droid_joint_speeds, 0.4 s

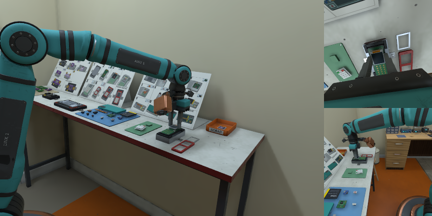R joints -12 8 96 0 75 153, 720 140 54, 0 0 -100, 63 -78 0, 34. Base. Camera 411 -744 392, 26 93 -27, 97 -25 6

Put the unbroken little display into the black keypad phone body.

[0.00, 0.00, 0.01, 0.00, -0.01, 0.00, 0.75, 0.000, 0.000, 0.000]
